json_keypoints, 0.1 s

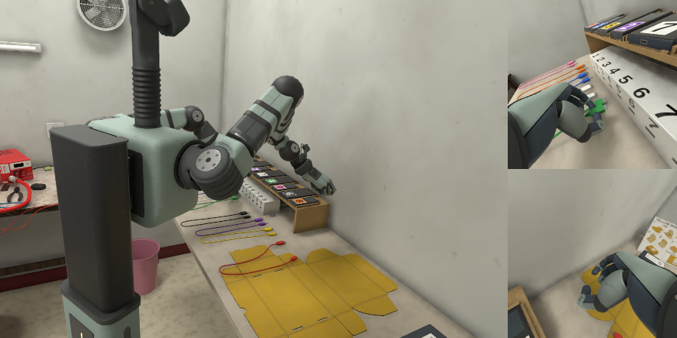R 556 -302 200, 49 -7 -87, -13 -99 1, 14, tips 14 21 91, 14 58 91, 5 37 62, -9 34 55. L 626 118 33, 45 -22 -87, -43 -90 0, 3, tips 15 -27 90, 15 -48 92, 6 -38 52, -8 -35 48. Base. Camera -480 -668 647, 79 51 -33, 56 -83 8
{"right": {"points": [496.9, -293.5, 304.4, 557.8, -284.9, 199.9, 553.4, -318.8, 200.2], "thumb": [13.8, 20.8, 90.6], "index": [14.1, 58.4, 91.5], "middle": [5.3, 36.8, 62.0], "ring": [-8.6, 33.6, 55.3]}, "left": {"points": [572.3, 143.6, 137.4, 621.5, 107.4, 33.5, 631.4, 128.1, 33.5], "thumb": [15.2, -27.4, 90.4], "index": [15.4, -47.9, 91.8], "middle": [5.7, -37.9, 52.4], "ring": [-8.1, -35.1, 47.7]}, "base": [0.0, 0.0, 0.000]}

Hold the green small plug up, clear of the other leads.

{"right": {"points": [458.5, -263.4, 303.5, 519.9, -263.8, 199.1, 510.5, -296.8, 199.3], "thumb": [13.8, 20.6, 90.6], "index": [13.8, 58.4, 91.4], "middle": [5.3, 36.3, 61.4], "ring": [-8.6, 33.6, 55.4]}, "left": {"points": [571.9, 184.0, 149.7, 616.3, 142.2, 45.9, 627.3, 158.9, 45.7], "thumb": [15.5, -32.5, 88.3], "index": [16.9, -42.9, 88.8], "middle": [5.7, -37.9, 52.3], "ring": [-9.1, -36.0, 47.0]}, "base": [0.1, 0.0, 0.000]}
